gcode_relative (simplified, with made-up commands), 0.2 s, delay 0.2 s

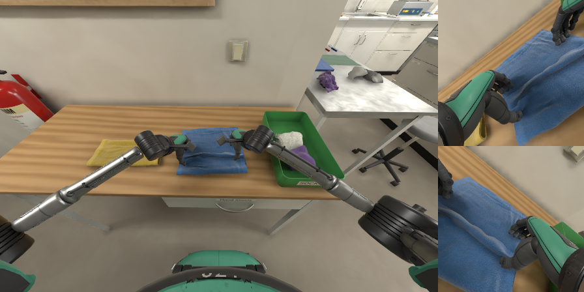R 519 -64 842, 7 12 -99, 99 10 8, 59, tips 15 7 124, 21 81 125, 4 81 125, -13 81 121, -28 83 109. L 494 135 842, 6 -11 -99, -99 10 -7, 58, tips 15 -7 124, 21 -80 125, 4 -80 125, -13 -81 122, -28 -83 109. Base. Head 0 43. Camera 126 0 1317, 66 0 -75, 0 -100 0

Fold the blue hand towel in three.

T1 G91 G1 X2.6 Y1.1 Z-0.2 A0.0 B0.3 C0.0 S72.7
T1 M100 (thumb) -0.7 -1.6 0.1
T1 M100 (index) 0.0 3.3 0.0
T1 M100 (middle) 0.0 2.8 0.0
T1 M100 (ring) 0.0 2.5 0.0
T1 M100 (little) 0.8 0.9 0.0
T2 G91 G1 X2.5 Y-0.5 Z-0.3 A0.0 B0.3 C0.0 S73.2
T2 M100 (thumb) -0.3 1.7 0.1
T2 M100 (index) 0.0 -2.5 0.0
T2 M100 (middle) 0.0 -3.5 0.0
T2 M100 (ring) 1.0 -1.3 0.0
T2 M100 (little) -0.1 -3.5 0.0
